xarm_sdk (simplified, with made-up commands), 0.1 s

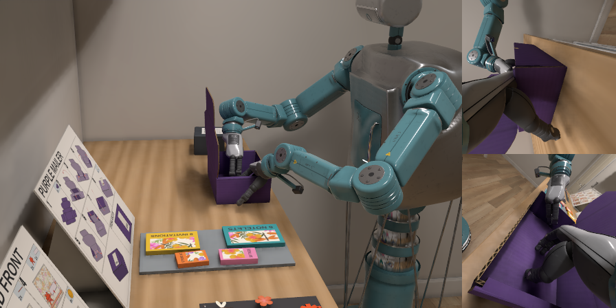R 498 -126 18, 0 0 -100, 17 98 0, 46, tips 16 16 124, 21 78 126, 4 78 125. L 516 28 30, 68 -9 -73, 7 100 -6, 43, tips 16 7 123, 21 -50 123, 5 -52 123. Base. Camera 763 1417 627, -15 -93 -32, -99 15 2
right.set_servo_cartesian([498.4, -126.1, 17.5, 179.9, -0.1, 169.9])
right.set_gripper_position(410)
right.move_thumb(15.6, 16.4, 124.5)
right.move_index(21.4, 77.8, 125.6)
right.move_middle(4.1, 77.7, 125.2)
left.set_servo_cartesian([516.3, 28.3, 30.1, -175.3, 42.9, 179.4])
left.set_gripper_position(384)
left.move_thumb(15.8, 7.5, 123.1)
left.move_index(20.6, -50.1, 123.4)
left.move_middle(4.7, -51.7, 123.1)
base.move(0.0, 0.0, 0.0)

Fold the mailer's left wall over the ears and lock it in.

right.set_servo_cartesian([497.0, -128.1, 9.4, 181.0, -0.4, 170.1])
right.set_gripper_position(377)
right.move_thumb(16.2, 18.2, 124.4)
right.move_index(21.4, 72.8, 124.6)
right.move_middle(4.1, 77.6, 125.6)
left.set_servo_cartesian([517.7, 31.5, 21.3, -176.5, 44.0, 179.2])
left.set_gripper_position(400)
left.move_thumb(16.0, 6.5, 124.0)
left.move_index(19.6, -53.1, 123.4)
left.move_middle(3.5, -53.7, 123.9)
